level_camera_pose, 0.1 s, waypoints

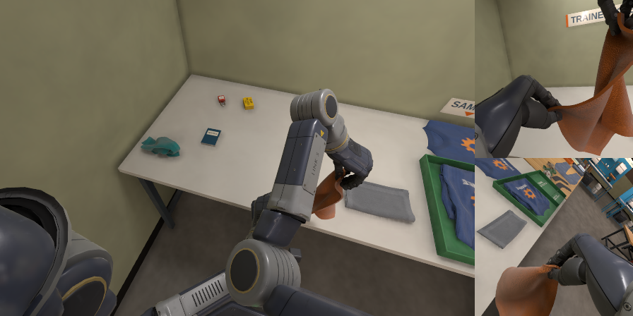R 266 492 328, 4 100 -1, 97 -4 -22, 0, tips 10 39 125, 22 50 126, 5 54 126, -12 47 122, -28 49 109. L 135 636 322, 56 63 54, 16 55 -82, 0, tips 15 -37 126, 22 -51 126, 5 -51 126, -13 -47 121, -28 -49 110. Base. Head 18 52. Camera 873, 0 79 61, 100 0 0
R567623332504600499597496478000t500500500i500500500m500500500r500500500l500500500 L534659330556563554516555418000t500500500i500500500m500500500r500500500l500500500 B500500500 E500500

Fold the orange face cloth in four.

R568629330505600499597495477000t509534485i498483493m500490495 L529659332548571552502558418000t505466485i497520492m500509495 E499501
